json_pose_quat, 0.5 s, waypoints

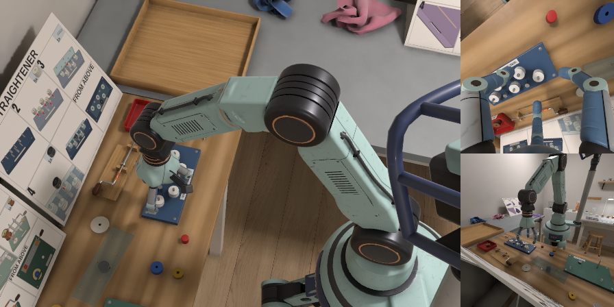R 423 -171 78, 0 0 -100, 96 28 0, 80, tips 0 -50 147, 41 24 147, -41 24 147. Base. Camera 327 500 1242, -5 -55 -83, -100 2 4
{"arm": {"position": [0.423, -0.171, 0.078], "rotation": [0.001, 0.601, 0.799, 0.002], "gripper": 0.080, "thumb": [0.000, -0.050, 0.147], "index": [0.041, 0.024, 0.147], "middle": [-0.041, 0.024, 0.147]}, "base": [0.000, 0.000, 0.000]}

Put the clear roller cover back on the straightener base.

{"arm": {"position": [0.541, -0.041, 0.078], "rotation": [0.004, 0.806, 0.593, 0.004], "gripper": 0.095, "thumb": [0.000, -0.056, 0.146], "index": [0.048, 0.028, 0.147], "middle": [-0.048, 0.028, 0.147]}}
